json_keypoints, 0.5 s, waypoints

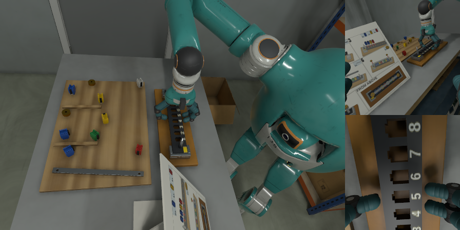R 339 -325 879, 0 1 -100, -77 64 1, 51, tips 0 -34 131, 12 33 133, -12 34 133. L 419 159 1069, 15 -97 -20, -96 -9 -28, 126, tips 0 75 145, 12 -74 147, -12 -74 147. Base. Camera 716 -93 1439, -53 -34 -78, -68 72 15
{"right": {"points": [338.6, -326.3, 998.7, 365.8, -347.9, 878.5, 311.5, -302.6, 878.9], "thumb": [0.0, -34.4, 131.3], "index": [11.5, 33.4, 133.1], "middle": [-11.5, 33.5, 133.0]}, "left": {"points": [401.9, 275.3, 1093.0, 349.5, 152.7, 1048.9, 489.3, 165.3, 1089.1], "thumb": [0.0, 75.1, 145.4], "index": [11.5, -74.1, 146.5], "middle": [-11.5, -74.1, 146.5]}, "base": [0.0, 0.0, 0.000]}

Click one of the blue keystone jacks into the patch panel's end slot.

{"right": {"points": [338.4, -326.2, 1032.9, 365.8, -348.0, 912.7, 311.0, -302.2, 913.1], "thumb": [0.0, -35.1, 132.1], "index": [11.5, 33.6, 133.4], "middle": [-11.5, 33.8, 133.3]}, "base": [0.0, 0.1, 0.000]}
